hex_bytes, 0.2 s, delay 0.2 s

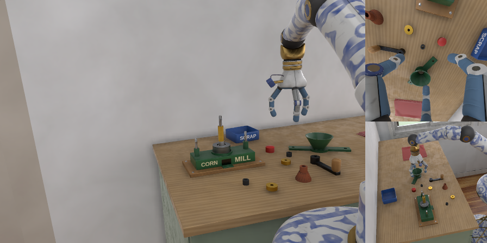R 352 224 925, -1 100 0, 10 0 99, 98, tips 0 -57 146, 50 29 147, -50 29 147. Base. Camera 369, -2 23 97, 100 8 0

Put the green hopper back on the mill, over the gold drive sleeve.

66891F91A7FB7F5AE34DF800800800800800800800800800800800800
